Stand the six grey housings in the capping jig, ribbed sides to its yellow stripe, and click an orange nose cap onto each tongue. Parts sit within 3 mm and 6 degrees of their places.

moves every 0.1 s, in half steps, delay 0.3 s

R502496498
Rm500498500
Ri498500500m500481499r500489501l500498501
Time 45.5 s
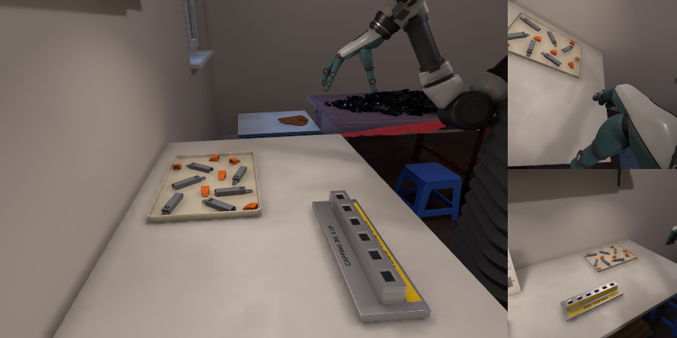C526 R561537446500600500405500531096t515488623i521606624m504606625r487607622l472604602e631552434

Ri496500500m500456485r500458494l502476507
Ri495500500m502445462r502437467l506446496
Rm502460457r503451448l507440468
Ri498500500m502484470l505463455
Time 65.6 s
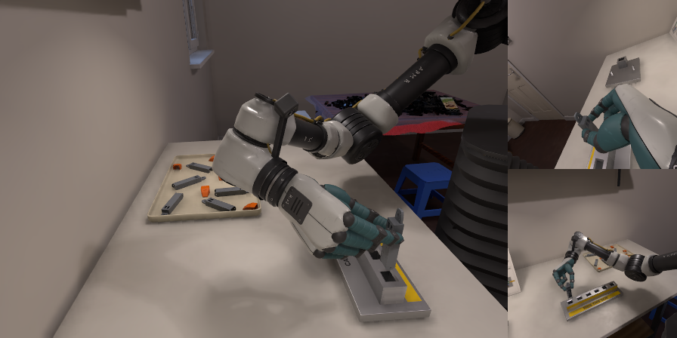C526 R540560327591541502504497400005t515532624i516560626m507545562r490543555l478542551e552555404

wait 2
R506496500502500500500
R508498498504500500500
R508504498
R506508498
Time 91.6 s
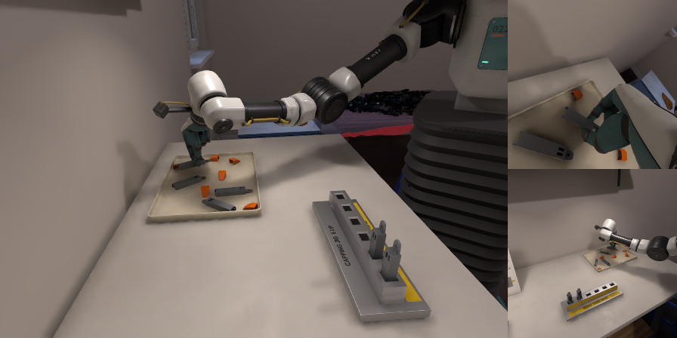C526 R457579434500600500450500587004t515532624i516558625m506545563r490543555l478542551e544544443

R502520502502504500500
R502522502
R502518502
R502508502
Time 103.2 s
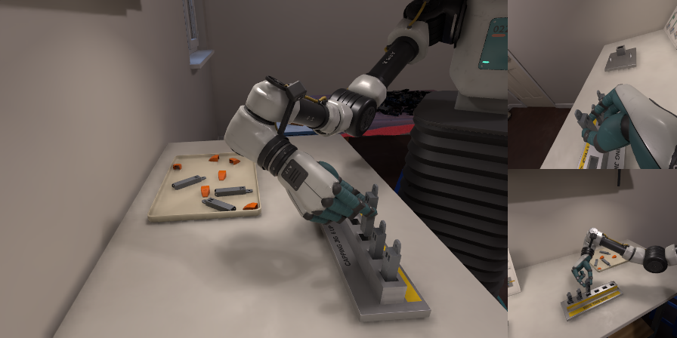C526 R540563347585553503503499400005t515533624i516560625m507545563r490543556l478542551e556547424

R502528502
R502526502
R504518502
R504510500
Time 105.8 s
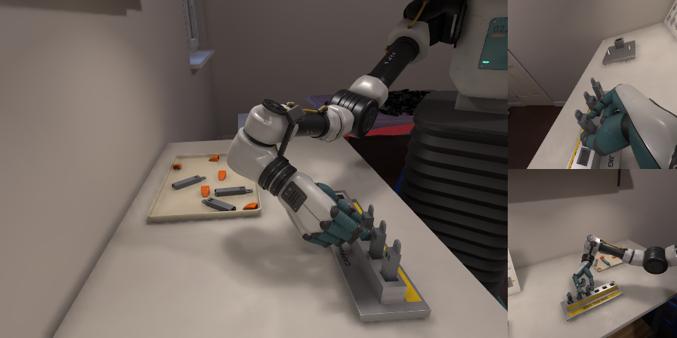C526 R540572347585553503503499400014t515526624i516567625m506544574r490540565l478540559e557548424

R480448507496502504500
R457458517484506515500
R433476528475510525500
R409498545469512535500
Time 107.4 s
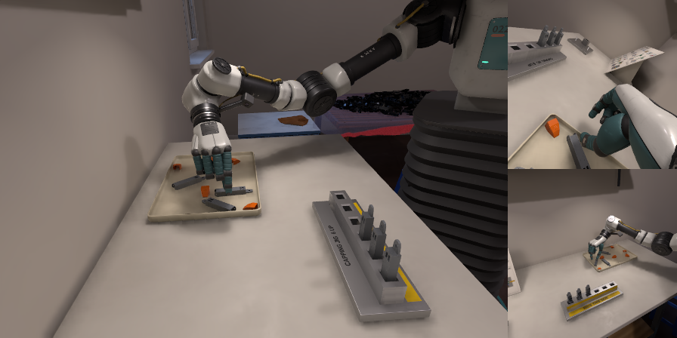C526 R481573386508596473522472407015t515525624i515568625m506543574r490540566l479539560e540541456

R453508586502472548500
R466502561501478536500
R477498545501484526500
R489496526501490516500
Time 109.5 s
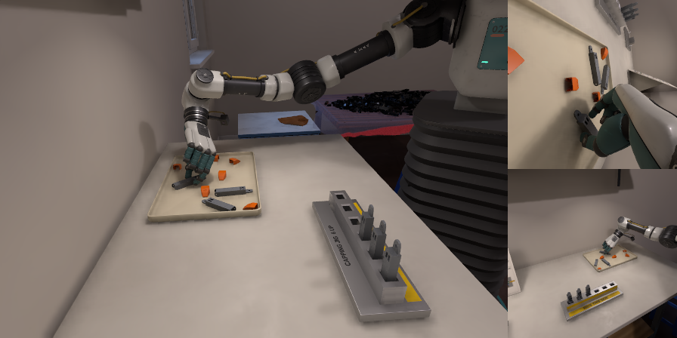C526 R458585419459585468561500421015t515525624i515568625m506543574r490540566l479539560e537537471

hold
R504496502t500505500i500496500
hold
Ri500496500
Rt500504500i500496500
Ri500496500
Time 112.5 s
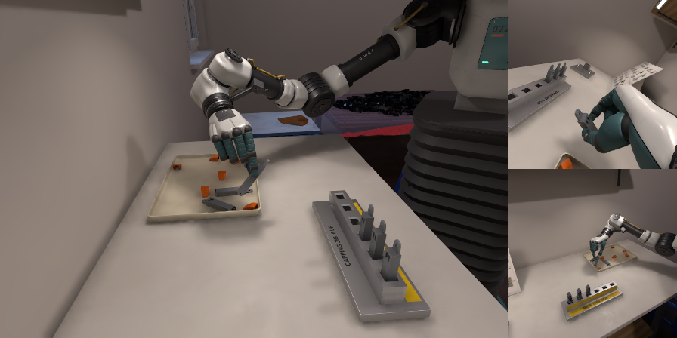C526 R500561378535587465515458411004t515533624i516560625m506545563r490543556l478541551e542545459

R604512451540492451500t501509497i501491497
R583518465539494463500t501507498i501493498
R561516478531496475500
R540510489522498485500t501508498i501492498
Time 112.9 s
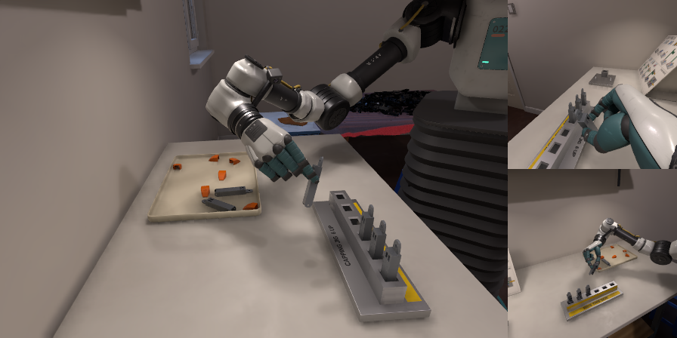C526 R525558363571569483503472404004t515534624i516560625m506545563r490543556l478541551e548550445

R524504495512498492500t501507498
R514500498506498496500
hold
R504498500
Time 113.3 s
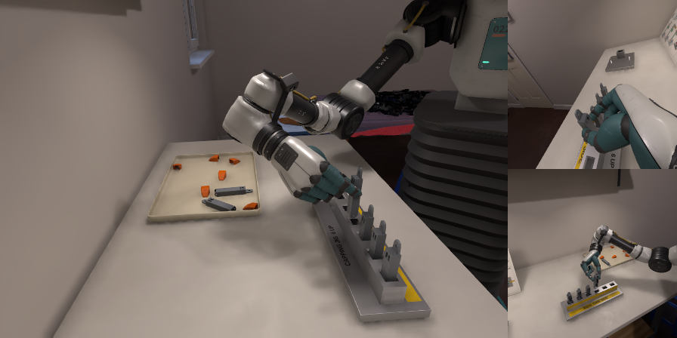C526 R539561358584555499503495400005t515533624i516561625m506545563r490543556l478541551e554553437

hold
hold
hold
hold
hold
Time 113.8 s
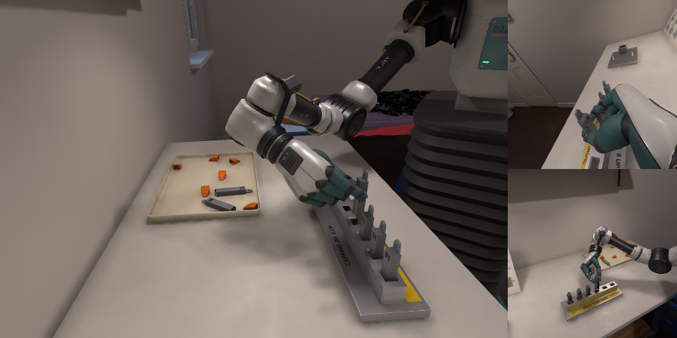C526 R540562358585553502504497400005t515533624i516561625m506545563r490543556l478541551e555553436

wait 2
R500502500500502500500
R500506500502504500500
R500510500502504500500
R500514500502504500500
R502520500
R504526502
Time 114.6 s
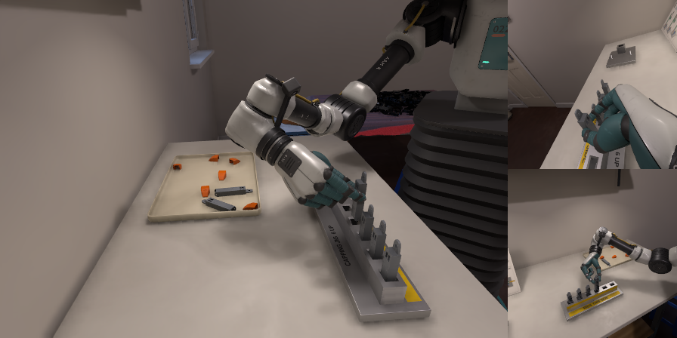C526 R540563358585553501502498400005t515533624i516561625m506545563r490543556l478541551e555554436

R504528502
R502528500
R502518500
R502510500
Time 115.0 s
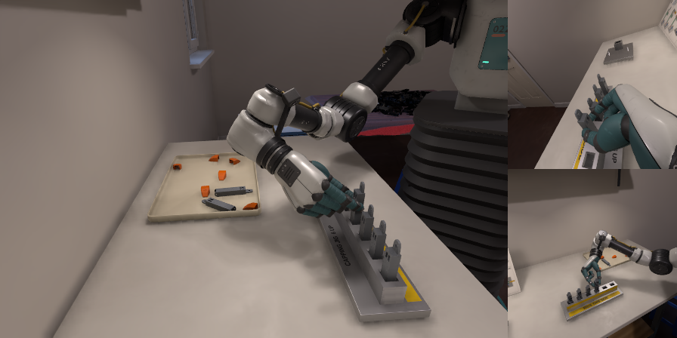C526 R540569358585553500501499400005t515533624i516561625m506545563r490543556l478541551e556555436

hold
hold
Rt499510498i501491497
Rt500512497i502489496
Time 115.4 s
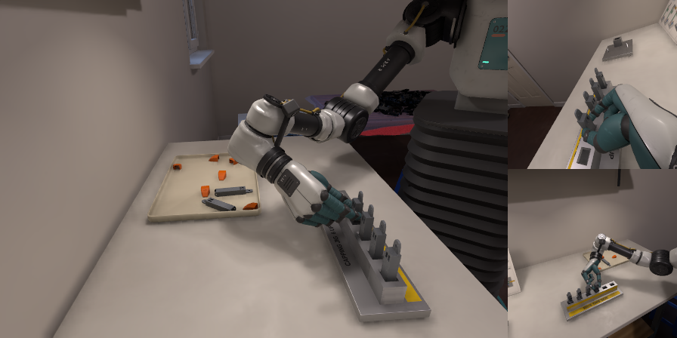C526 R540572358585553500501498400005t516533624i516560625m506545563r490543556l478541551e556555436

Rt500514496i502487495
Rt500507498i501493498
Rt500499500i499500500
Rt500498500i500503500
Rt500497500i500503500
hold
Ri500502500m500500501r500500501l500500501
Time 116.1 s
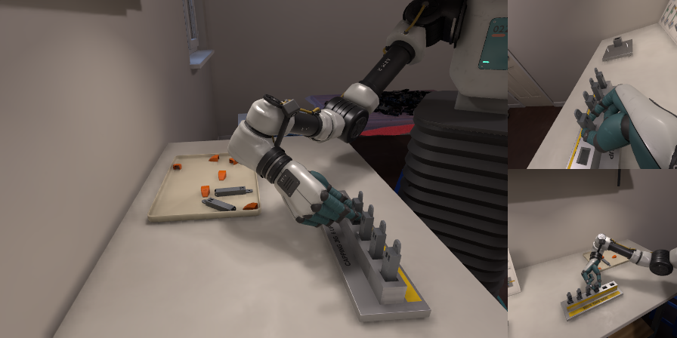C526 R539572358585553500501498400005t516532624i516560625m506545563r490543556l478541551e556555436

Rt499499500i499502500m500499505r500498504l500500503
Rm500499504r500499503l500499503
Rm500499507r500498506l501498505
hold
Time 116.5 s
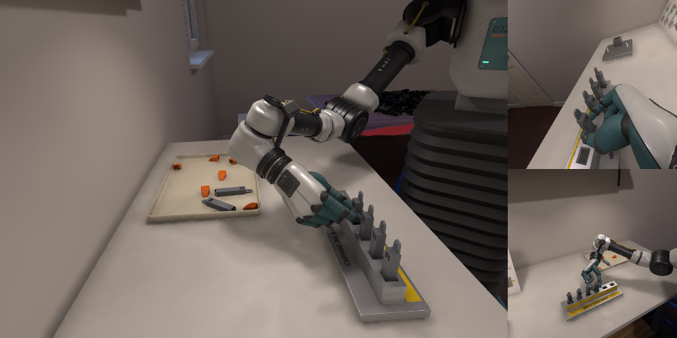C526 R539573358585553500501498400009t516529624i516564625m506545563r490543556l478541551e556555436

Rm500501504r500500504l500500503
Rt500496500i500503500m500500502r500500502l500500502
R502492502m500500502r500500502
R500484502m500500502r500500502l501500501
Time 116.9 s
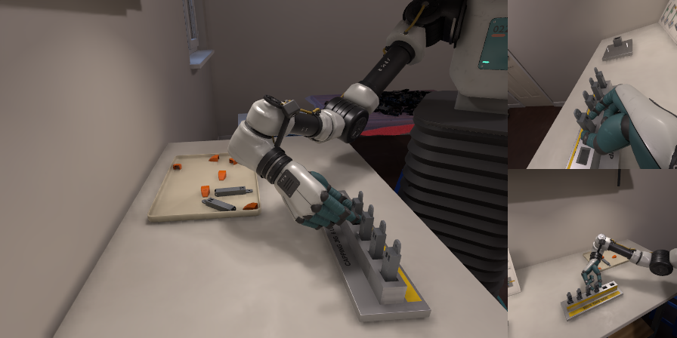C526 R540573358585553500501498400010t515529624i515565625m506543570r490540562l478539557e556555436

R498472500m500500502l501500501
R494464500r500500501
R482460505502502502500
R470462511504508506500
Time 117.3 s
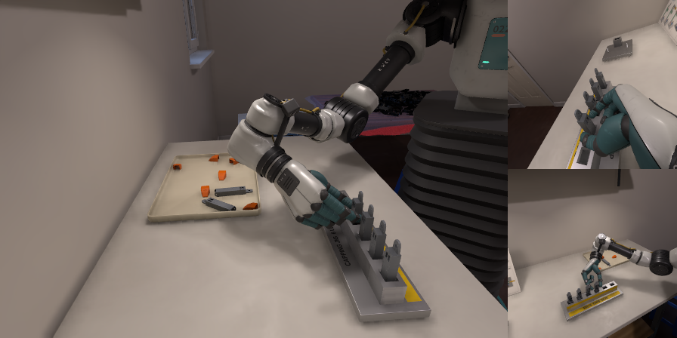C526 R539572358585553500501499400015t515525624i515568625m507543573r490540565l478539559e556555436

R451478520506516514500
R433498528509522522500
R411514541511528528500
R398520549513534534500
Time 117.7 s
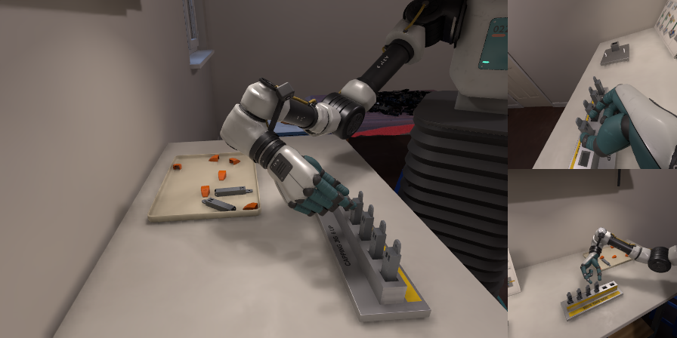C526 R535565359584554499498500400016t515525624i515568625m507543574r490540566l479539559e553552436

R388524560515536538500
R384524564515536540500
R384522570513532542500
R390520570513530542500
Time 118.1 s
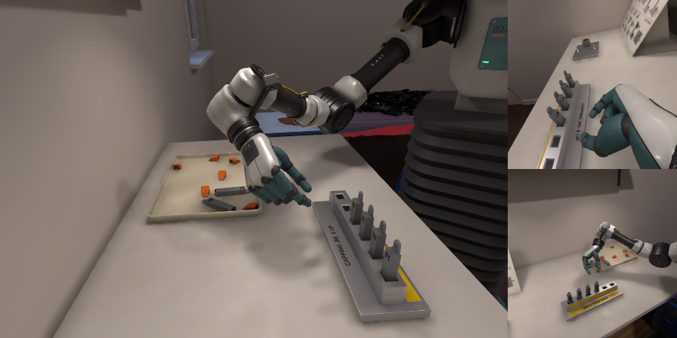C526 R517568366571569488479505402016t515525624i515568625m507543574r490540566l479539559e549550444

R402516565513526538500
R418514559511520534500
R441508546509514526500
R461504533507510518500
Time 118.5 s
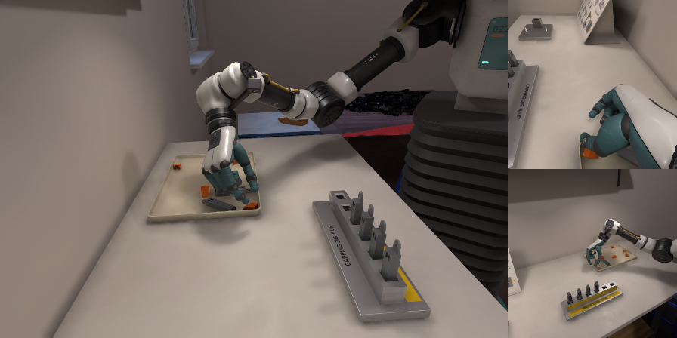C526 R491573379545587482455505411016t515525624i515568625m507543574r490540566l479539559e545549453

R481502519504504510500
R490500510502502506500
R498498504
hold
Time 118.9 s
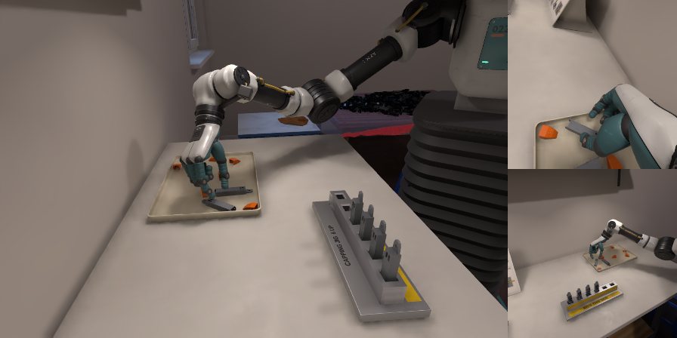C526 R477576389526595483445501417016t515525624i515568625m507543574r490540566l479539559e544548457

hold
R502502502500500502500
R502510502
R502520500
R502524500
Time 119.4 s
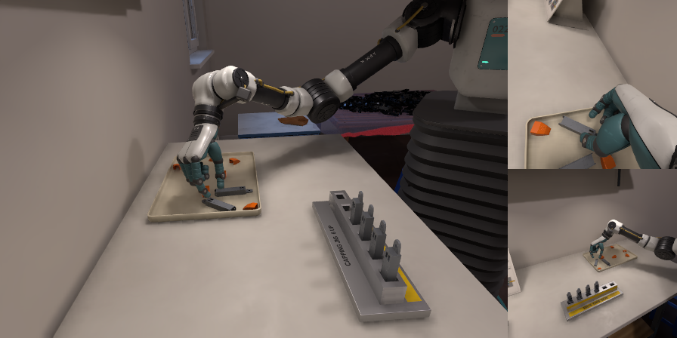C526 R475577390524596484444500417016t515525624i515568625m507543574r490540566l479539559e544548458

R502524500
R504520500500500502500
R504514500
R504506502
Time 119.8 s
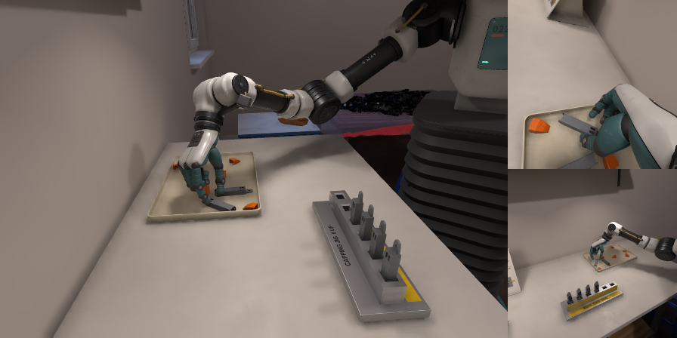C526 R475581390523596484444500417016t515525624i515568625m507543574r490540566l479539559e545549458

R502500502
hold
hold
hold
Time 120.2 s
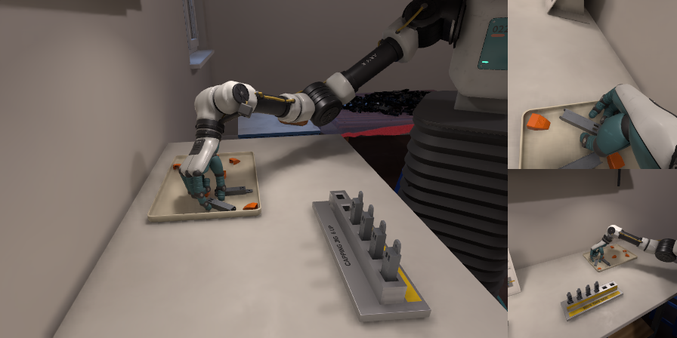C526 R475585390522596484444500417016t515525624i515568625m507543574r490540566l479539559e545550458

Rt500505500i500496500
hold
Ri500495500
Rt499504500i500495500
Rt499504500i500495500
Ri501495500
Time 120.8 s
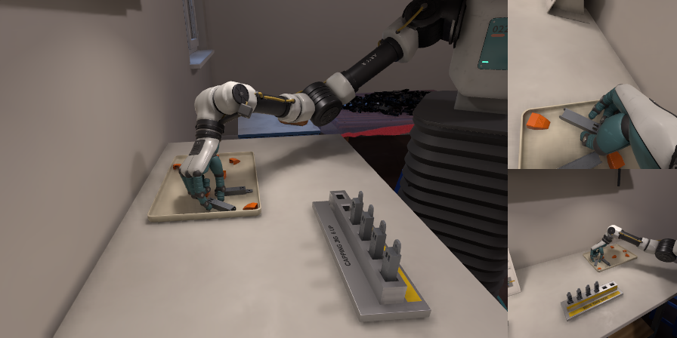C526 R475585390522596484444500417011t516528624i515566625m507543574r490540566l479539559e545550458

Rt500500499i500498500
Rt501507498i501493498m500500499r500500499
Rt501515495i502486494m500500497r500500497l500500497
Rt502517495i503484494
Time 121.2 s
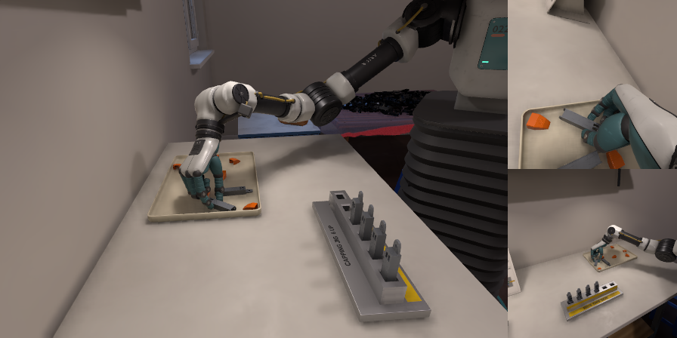C526 R475585390522596484444500417006t515531625i515561626m507543574r490540566l479539559e545550458

R504494500t501511497i502491497m500500497r500500497l501500497
R504488500t501508498i501494498m500500497r500500497l501501498
R502478500m500500497l501501498
R502468500m500500497r500500497l500500498
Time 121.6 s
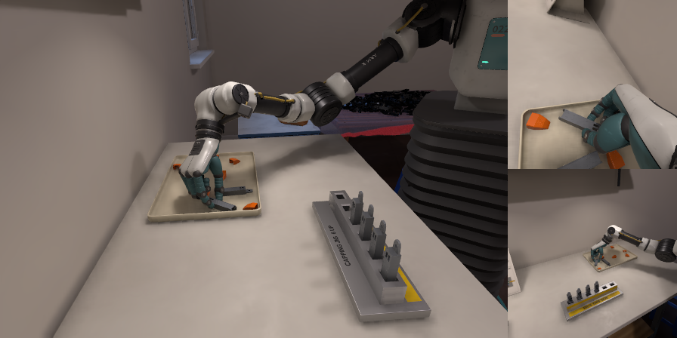C526 R475585390522596484444500417004t515532624i516559625m507544572r490540564l478540557e545550458

R502456502502506498500i501492498m500500497l500500498
R502444506506514494500m500500497r500501497l500500498
R498448508510532486500
R494464510513554480500m500500497r500501498l500501498
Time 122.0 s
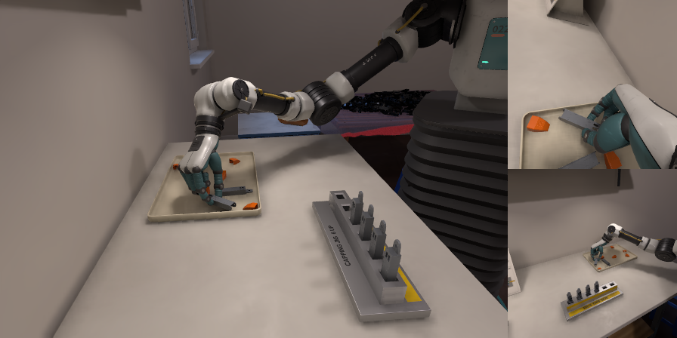C526 R474582390522596484444499417004t515532624i516560625m507544568r490540560l479540554e545549458

R492484510515568476500
R492496510513574476500t501509497i501491497m500501498r500501499
R492502508513574478500t501511497i501489496l500501499
R494504508511576480500t501513496i502487495r500501499
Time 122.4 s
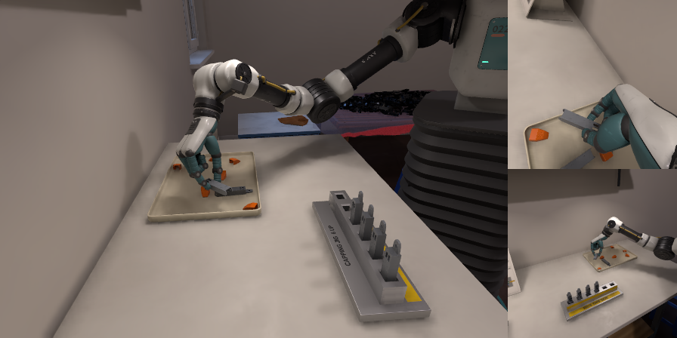C526 R474574391527595485431508428004t515532624i516560625m507544565r490541558l479540552e544548456

R496502506511578482500t502515496i503486495r499501499
R500504506511578484500t502513496i502488496
R504504504512578486500t502515495i502486495
R506504502512578490500t502517494i502484494
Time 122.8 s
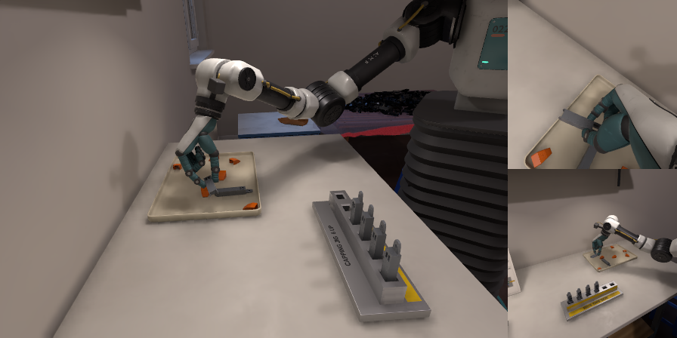C526 R472573393533592478408527472004t515532624i516560625m507545563r490542557l478542551e545548449

R512502500514578494500t502518494i503482493
R518502495518578497500
R522504493522576507500
R524508489527570519500
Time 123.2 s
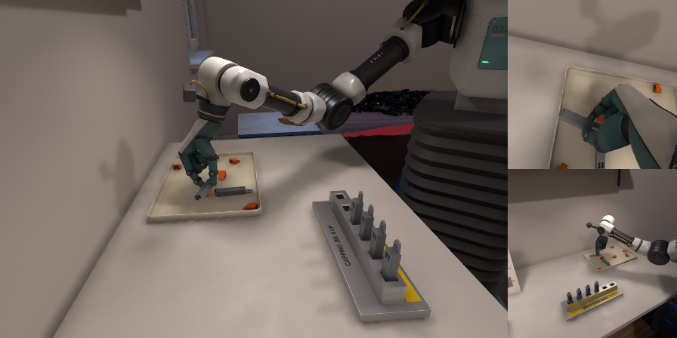C526 R471575394526591467414538534004t516533624i516560625m507545563r489543556l478542551e548547440

R524512489527556531500
R518512489525538537500
R512510492521522535500t502516494i503484494
R508504492515510526500t501514495i502486495
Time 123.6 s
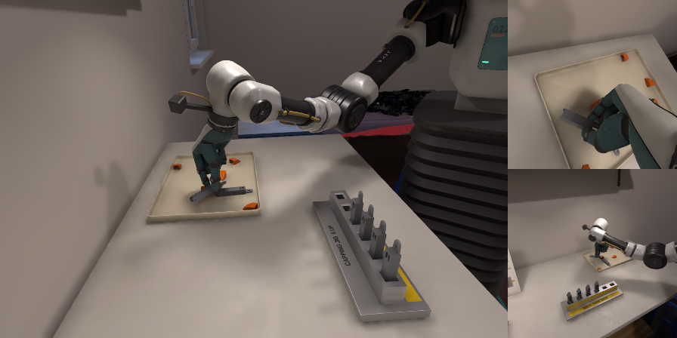C526 R474577393505596472443526578004t516533624i516559625m507545563r489543556l478542551e553546428

R506500496509504516500t501512496i502488496
Rt501507498i501493498
hold
hold
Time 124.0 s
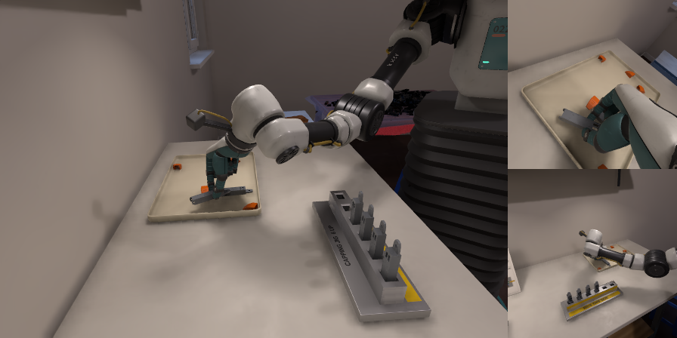C526 R475579391478597487456502590004t516533624i516560625m507545563r489543556l478542551e561550421

R502502500
R502510502500502502500
R502520502502502502500
R504522502
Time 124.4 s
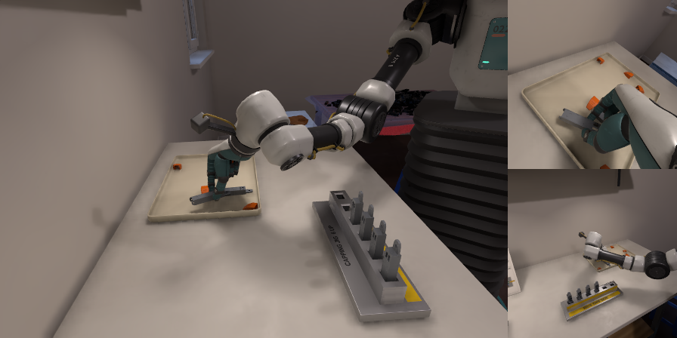C526 R475580391475596489456499590005t516532624i516560625m507545563r489543556l478542551e562550421

R504516502
R502508502
hold
hold
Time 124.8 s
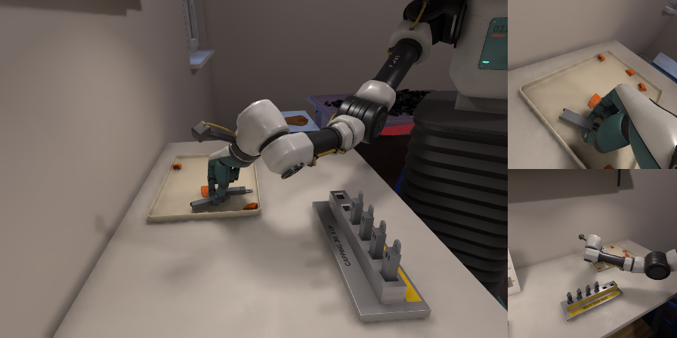C526 R475584391474596490457498590005t516532624i516560625m507545563r489543556l478542551e562551421

hold
Rt500504499i500496499
Rt499500500i500499500
Rt500498500i500502500
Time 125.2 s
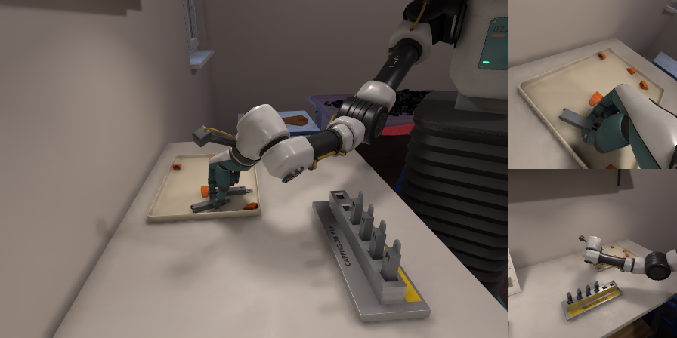C526 R475585391474596490457498590005t516532624i516560625m507545563r489543556l478542551e562551421

Rt500497500i500503500
hold
Rt500498500
Rt500498500
Rt500498500
Rt500498500
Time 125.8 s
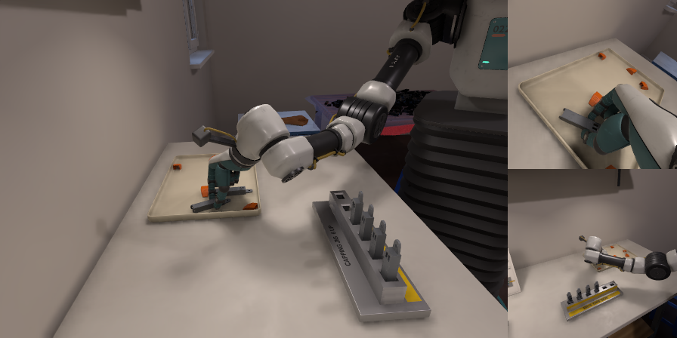C526 R475585391474596490457498590009t516530624i515563626m507545563r489543556l478542551e562551421

hold
Rt500498501
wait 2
R504492500t500495501i500504500m500500502r500499501l500499501
R504486500t499493501r501497503l501497503
R502474500t499496500i499504500m500499507r500498506l500499504
R502462500t500500499m499500506r500499504l501498504
R502448502500498498500i500501500r500500503l501499505
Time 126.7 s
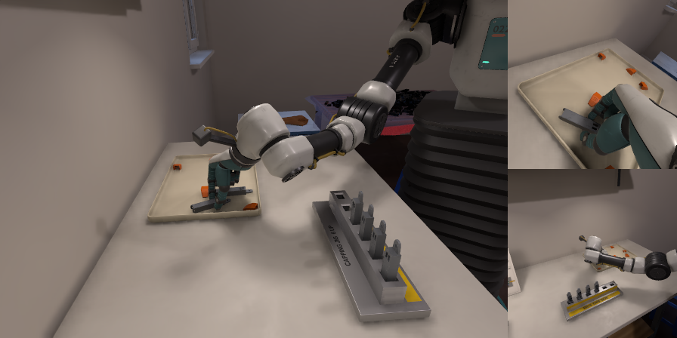C526 R475585391475596490457498590014t516526625i515566626m507545564r490542557l478541551e562551421

R502442504500492494500t500501500m500501503r500500502
R498440506499472484500m500500502r500500502l500501503
R494446506501452472500m500500502r500500502l500500502
R492462506501438468500m500500502r500500502
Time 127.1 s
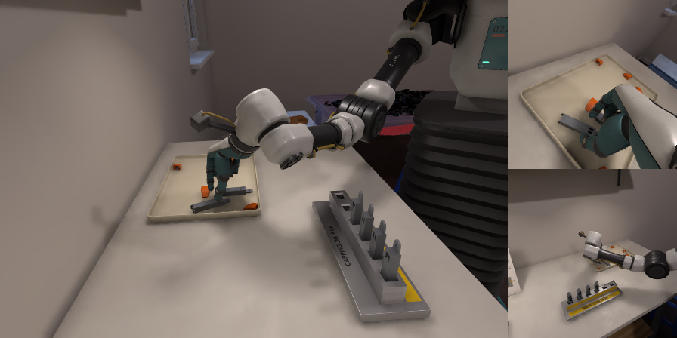C526 R475577391476596489456499590017t515525624i515569626m506544570r490540562l479539557e562550421

R492482504501430470500r500500502
R494496504501426474500r500500502
R494500502501424478500m500499501
R496504502501422482500
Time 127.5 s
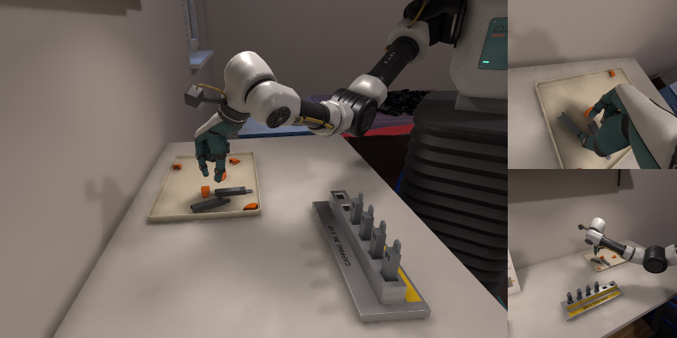C526 R475569392499599485429509569017t515525624i515569626m506544573r490540565l478539559e557547424

R498506502502422486500
R500506504500420490500
R500506504500420494500
R500508504498420500500
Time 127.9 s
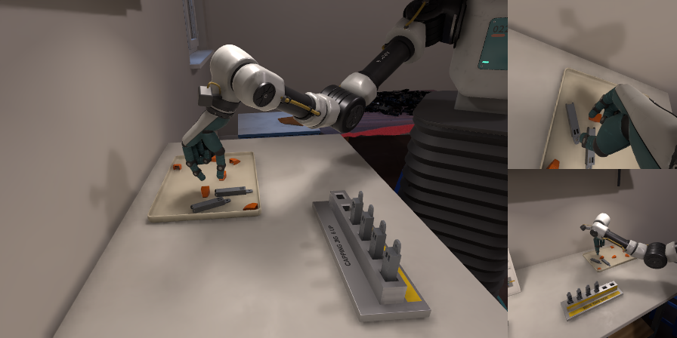C526 R474570393520598492405522523016t515525624i515569626m507543574r490540566l478539560e552547431

R500508504498420504500
R502508504498420506500
R502506504496420510500
R504508504496420514500
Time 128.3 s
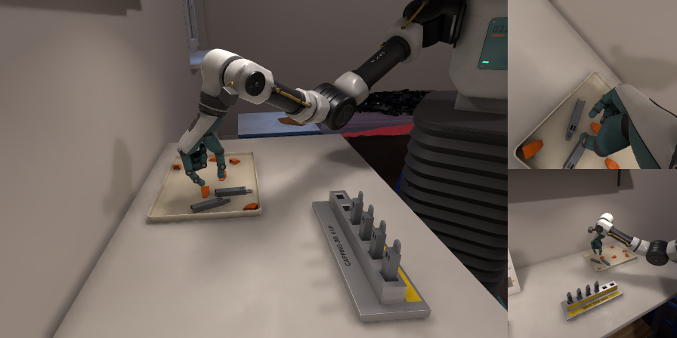C526 R473572393525597504406525475016t515525624i515569626m507543574r490540566l478539560e548547438

R504508504495422516500
R506506502495424518500
R506506502493424522500
R508504498491424524500
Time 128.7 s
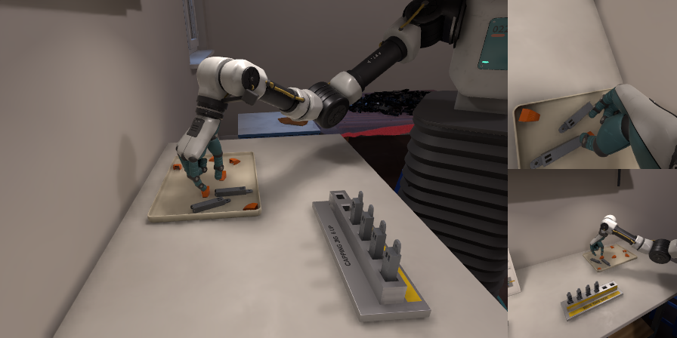C526 R473575394511598514439518423016t515525624i515569626m507543574r490540566l478539560e546548445

R508502498491424528500
R512500496489428530500
R514500494487430530500
R512498494489440528500
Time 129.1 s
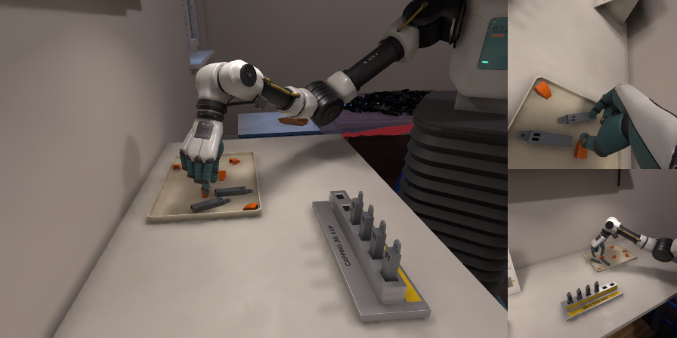C526 R473576394488599509486507401016t515525624i515569626m507543574r490540566l478539560e545548453

R512496494489450524500
R510494496493466516500
R508494498494480510500
R504496498496490506500
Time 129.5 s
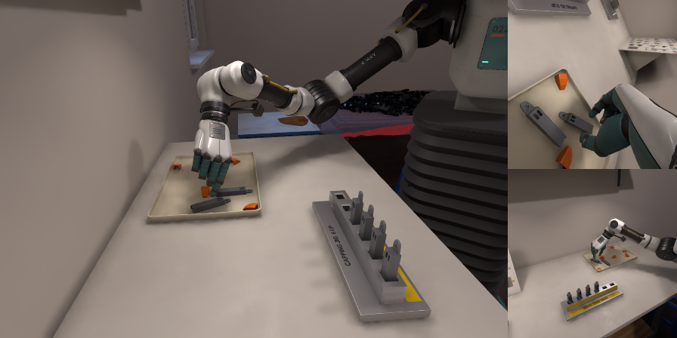C526 R474577392468594490531501405016t515525624i515569626m507543574r490540566l478539560e544549460

hold
hold
hold
R504502502
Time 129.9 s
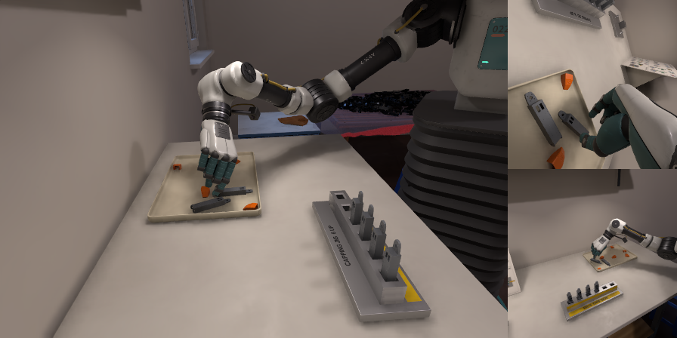C526 R475577391463591482544500410016t515525624i515569626m507543574r490540566l478539560e544549462

R504510502502500498500
R506520500
R506526500
R506528500500498500500
R504522500
